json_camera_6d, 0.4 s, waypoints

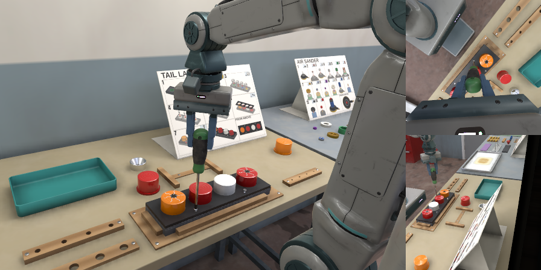R -5 14 665, -5 91 40, -98 -12 14, 31. Base. Camera 1351, 6 -92 -40
{"arm": {"position": [-0.005, 0.014, 0.665], "rotation": [-0.175, 0.390, -0.904, -0.983, -0.120, 0.139], "gripper": 0.031}, "base": [0.000, 0.000, 0.000]}

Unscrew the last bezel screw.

{"arm": {"position": [-0.005, 0.018, 0.667], "rotation": [0.039, 0.407, -0.912, -0.998, -0.035, -0.058], "gripper": 0.000}, "base": [0.000, 0.000, 0.000]}
